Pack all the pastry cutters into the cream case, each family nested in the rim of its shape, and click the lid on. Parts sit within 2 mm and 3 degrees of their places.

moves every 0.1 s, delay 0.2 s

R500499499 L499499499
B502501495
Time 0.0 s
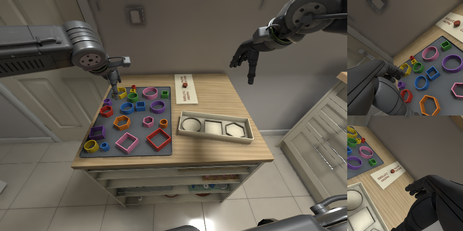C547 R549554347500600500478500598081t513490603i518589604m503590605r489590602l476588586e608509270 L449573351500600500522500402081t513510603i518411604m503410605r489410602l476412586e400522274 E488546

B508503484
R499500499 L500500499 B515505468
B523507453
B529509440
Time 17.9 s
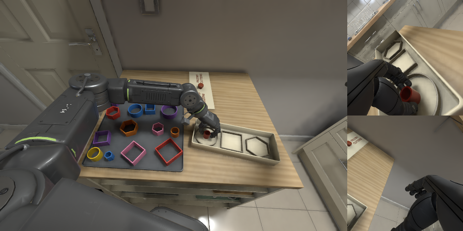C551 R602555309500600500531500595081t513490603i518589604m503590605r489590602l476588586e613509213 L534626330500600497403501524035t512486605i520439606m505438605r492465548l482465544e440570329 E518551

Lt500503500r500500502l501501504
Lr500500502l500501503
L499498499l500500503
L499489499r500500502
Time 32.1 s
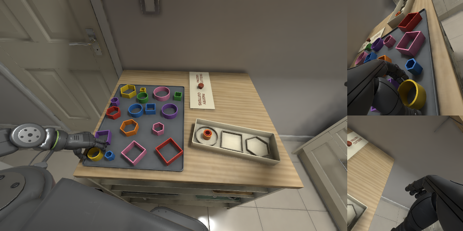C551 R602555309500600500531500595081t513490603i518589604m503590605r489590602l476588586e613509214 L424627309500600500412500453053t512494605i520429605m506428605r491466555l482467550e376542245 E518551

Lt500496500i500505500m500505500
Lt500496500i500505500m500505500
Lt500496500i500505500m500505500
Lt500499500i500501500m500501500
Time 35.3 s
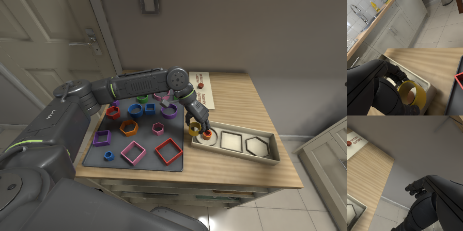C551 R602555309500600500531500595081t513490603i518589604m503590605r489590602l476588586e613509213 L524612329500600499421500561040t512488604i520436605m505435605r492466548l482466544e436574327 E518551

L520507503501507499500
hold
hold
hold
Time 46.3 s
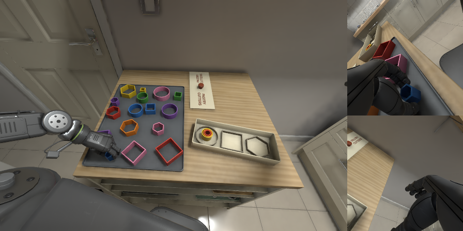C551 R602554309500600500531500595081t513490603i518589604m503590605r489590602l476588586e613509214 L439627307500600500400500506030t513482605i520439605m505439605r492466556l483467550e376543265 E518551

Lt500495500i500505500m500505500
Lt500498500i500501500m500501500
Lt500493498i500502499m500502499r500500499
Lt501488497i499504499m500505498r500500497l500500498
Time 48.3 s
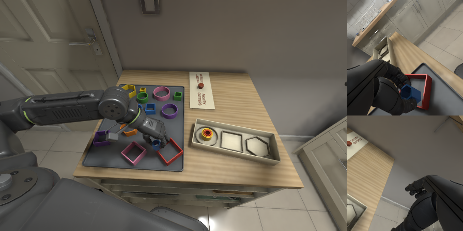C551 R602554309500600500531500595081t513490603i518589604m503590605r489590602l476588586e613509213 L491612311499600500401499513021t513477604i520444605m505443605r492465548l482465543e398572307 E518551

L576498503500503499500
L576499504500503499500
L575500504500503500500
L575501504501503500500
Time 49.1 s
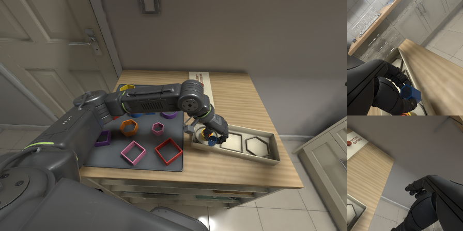C551 R602555309500600500531500595081t513490603i518589604m503590605r489590602l476588586e613509213 L540611315499600499402499519021t513477604i520444605m505443605r492465547l482465543e448582326 E518551

L573504504501503499500
L570506504
L564507504501502499500
L552509503501502499500
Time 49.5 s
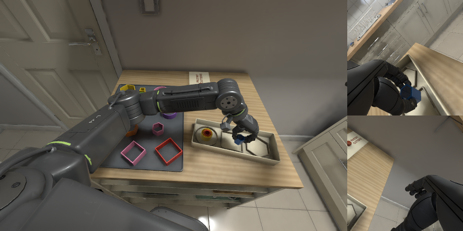C551 R602555309500600500531500595081t513490603i518589604m503590605r489590602l476588586e613509213 L564612317499600499402500522021t513477604i520444605m505443605r492465547l482465543e472581323 E518551

L539509503
L523507502
L510504501
hold
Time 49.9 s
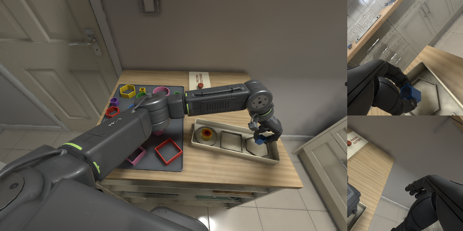C550 R603551306500600500532500595081t513490603i518589604m503590605r489590602l476588586e613505210 L583611315500600499403500525021t513477604i520444605m505443605r492465547l482465543e488575315 E518551

hold
hold
hold
L498502499501500500500
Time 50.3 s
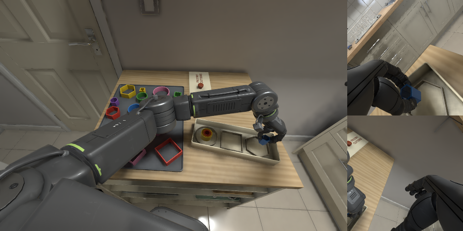C551 R601554309500600500531500595081t513490603i518589604m503590605r489590602l476588586e612509213 L583615318500600500403500524021t513477604i520444605m505444605r492465547l482465543e488579317 E518551

L498505499e499496502
L497507498e499496502
L498508499e499496502
L498509499e499498501
L498511499e500498501
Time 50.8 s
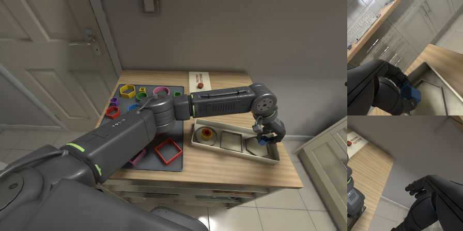C551 R601554309500600500531500595081t513490603i518589604m503590605r489590602l476588586e613509213 L583617318500600500403500524021t513477604i520444605m505443605r492465547l482465543e487578317 E518551

L498513499e500499500
L498515499e501499500
L499515499e501500499
L499514500e502500499
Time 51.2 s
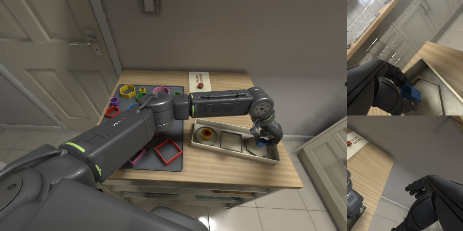C551 R601555309500600500531500595081t513490603i518589604m503590605r489590602l476588586e613509213 L583621318500600500403500524021t513477604i520444605m505443605r492465547l482465543e487578318 E518551

L499511500e502499499
L499507500e501499499
L499503499e501498500
hold
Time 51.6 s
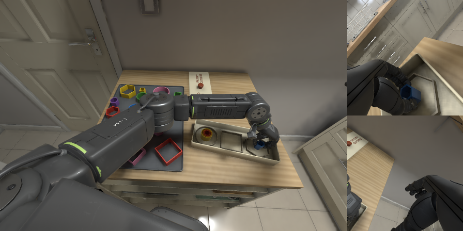C551 R601555309500600500531500595081t513490603i518589604m503590605r489590602l476588586e613509213 L583626318500600500403500524021t513477604i520444605m505444605r492465547l482465543e487577318 E518551

hold
hold
hold
Lt501493498i500504499m500504499
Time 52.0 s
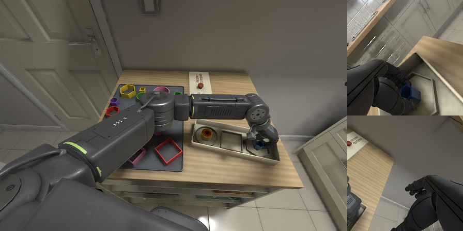C551 R601554309500600500531500595081t513490603i518589604m503590605r489590602l476588586e613509213 L583626318500600500403500524022t513478604i520444605m505443605r492465547l482465543e487577318 E518551

Lt500499500i500500501m500501500
Lt500501500i500499500m500499500
Lt500501500i500498500m500498500
Lt500502500i500498500m500497500
Lt500502500i500497500m500497500
Lt500508500i500492500m500492500r500500502l500500501
Lt500511500i500489500m500489500r500501503l500502504
Lr500502504l500501503
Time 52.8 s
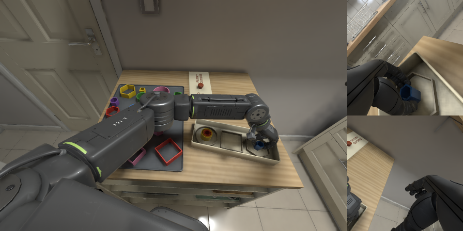C551 R601554309500600500531500595081t513490603i518589604m503590605r489590602l476588586e613509213 L583626318500600500403500524029t512481605i520440605m505440605r492465547l482465543e487577318 E518551

Lr500501505
Ll500500501
Lr500499503l500500501
L498493500r500500502l500500501
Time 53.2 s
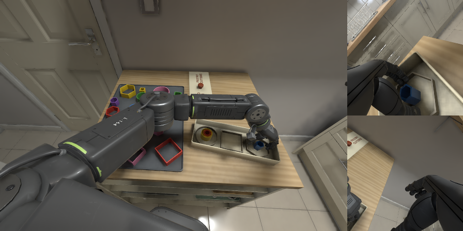C551 R601554309500600500531500595081t513490603i518589604m503590605r489590602l476588586e613509213 L583626318500600500403500524049t512491605i520430605m505430605r492466553l482466546e487577318 E518551

L498483499l500500501
L490475503500498500500l501501503
L475472508500496500500
L457476515500494500500
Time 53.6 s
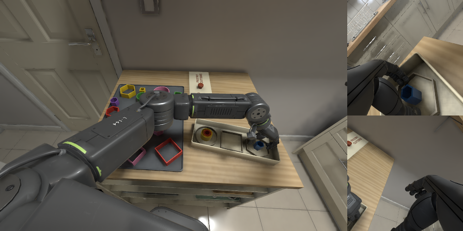C551 R601554309500600500531500595081t513490603i518589604m503590605r489590602l476588586e612509213 L582622318500600500403500524050t512492605i520430605m505429605r492466555l482467548e486575319 E518551

L443482521500492500500
L434488525499490500500
L431491526499490500500
L429494526499490500500
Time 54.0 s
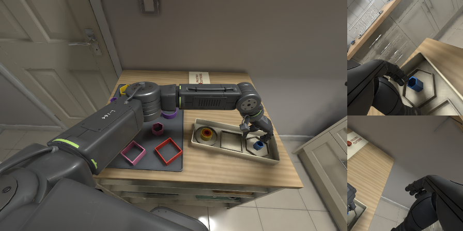C550 R603550306500600500532500595081t513490603i518589604m503590605r489590602l476588586e613505210 L568612321500600501401500517050t512492605i520430605m505429605r492466555l482467550e471569325 E518551

L429495525500490501500
L429496526500489501500
L429497526500489501500
L429498526499489501500
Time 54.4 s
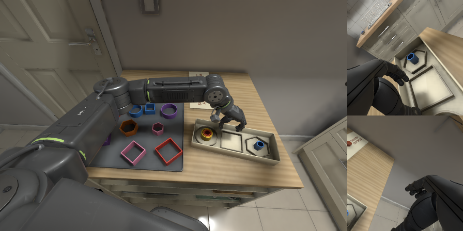C551 R602554309499600500531500595081t513490603i518589604m503590605r489590602l476588586e613509213 L547614331501600501400501505050t512492605i520430605m505429605r492466555l482467550e447573329 E518551

L428498526499490501500
L428498526499490500500
L428499526500490500500
L429499527500490500500
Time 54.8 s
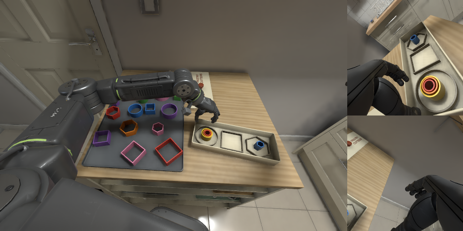C551 R602554309499600500531500595081t513490603i518589604m503590605r489590602l476588586e613509213 L525613340500600500400500493050t512492605i520430605m505429605r492466555l482467550e426572325 E518551

L429500526500490501500
L430500526500489501500
L430500526500489501500
L430500526500490501500
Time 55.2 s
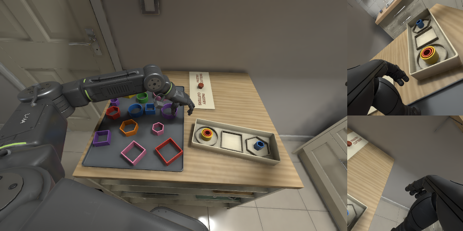C551 R602554309500600500531500595081t513490603i518589604m503590605r489590602l476588586e613509213 L499613350501600500402501480050t512492605i520430605m505429605r492466555l482467550e408570316 E518551

L430500526500490501500
L430501526500490501500
L431501526500490500500
L431502526500489500500
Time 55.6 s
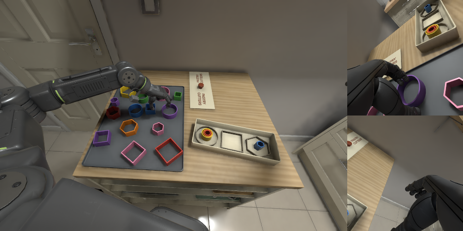C551 R602554309500600500531500595081t513490603i518589604m503590605r489590602l476588586e613509213 L479613358500600500405500470050t512492605i520430605m505429605r492466555l482467550e396566307 E518551

L431502526500489500500
L431503525500489501500
L431503525500490501500
L433504525500490501500
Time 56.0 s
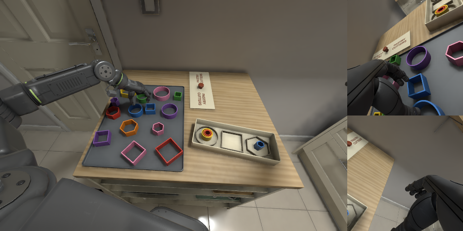C551 R602554309500600500531500595081t513490603i518589604m503590605r489590602l476588586e613509213 L456614367501600500409501459050t512492605i520430605m505429605r492466555l482467550e389563299 E518551

L436505524500490500500
L445508520500492500500
L457509515501493501500
L471508510
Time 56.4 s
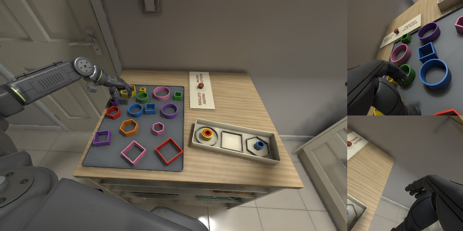C551 R602554309500600500531500595081t513490603i518589604m503590605r489590602l476588586e613509213 L435616375501600499414500449050t512492605i520430605m505429605r492466555l482467550e387563297 E518551

L484505505
hold
L499500499
L501499499500500500500
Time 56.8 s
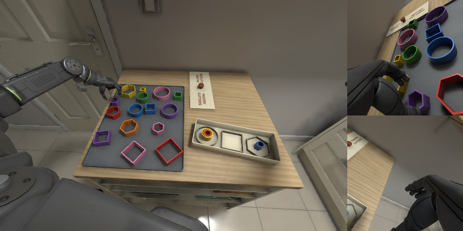C551 R602554309500600500531500595081t513490603i518589604m503590605r489590602l476588586e613509213 L425618379500600500417500445050t512492605i520430605m505429605r492466555l482467550e388563296 E518551

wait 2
L500505500
L499512500500501500500
L499518500
L499520500500502500500
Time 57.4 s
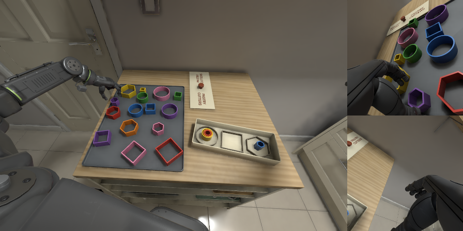C551 R602554309500600500531500595081t513490603i518589604m503590605r489590602l476588586e613509213 L425619379500600500417500445050t512492605i520430605m505429605r492466555l482467550e388564297 E518551

L500518500
L500514499
hold
L500503499
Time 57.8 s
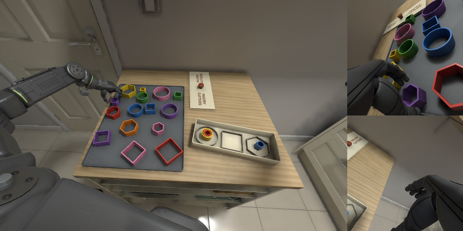C551 R602554309500600500531500595081t513490603i518589604m503590605r489590602l476588586e613509213 L424626379500600500416500446050t512492605i520430605m505429605r492466555l482467550e389566298 E518551

hold
hold
hold
Lt500495500i500505500m500505500
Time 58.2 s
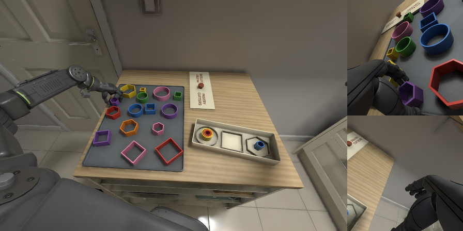C551 R602554309500600500531500595081t513490603i518589604m503590605r489590602l476588586e613509213 L424627379500600500416500446050t512492605i520430605m505429605r492466555l482467550e389567298 E518551

hold
Li500505500m500505500
Lt500496500i500505500m500505500
Lt500496500i500505500m500505500
Lt500496500i500506500m500505500
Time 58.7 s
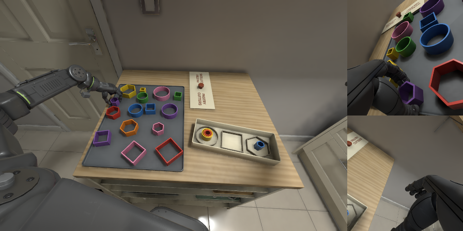C551 R602554309500600500531500595081t513490603i518589604m503590605r489590602l476588586e613509213 L424627379500600500416500446038t513487605i520436606m505436605r492466555l482467550e389567298 E518551

Lt500496500i500506500m500505500
Lt500499500i500501500m500501500
Lt501493499i500502499m500502499l500500499
Lt501487497i499505498m500504498r500500498l500500498
Lt501485497i499507498m500506498
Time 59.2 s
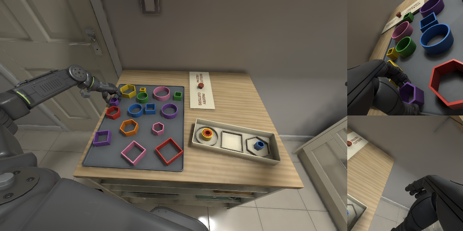C551 R602554309500600500531500595081t513490603i518589604m503590605r489590602l476588586e613509213 L424627379500600500416500446033t512485605i520440606m505439606r492466555l482467550e389567298 E518551

Lr500500497l501500498
L500494499i499508499m500507498l501499498
L500484499r500500498
L506473497t501486497r500500498l500500498
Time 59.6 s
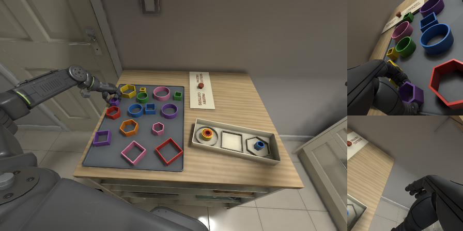C551 R602554309500600500531500595081t513490603i518589604m503590605r489590602l476588586e613509213 L424627379500600500416500446032t513484604i520440605m506439605r492466552l483467547e389567298 E518551

L517467492500502500500
L532468486500505500500r500500498l500500498
L547475481500507500500
L558483477500509500500i500508498r500499498l500499498
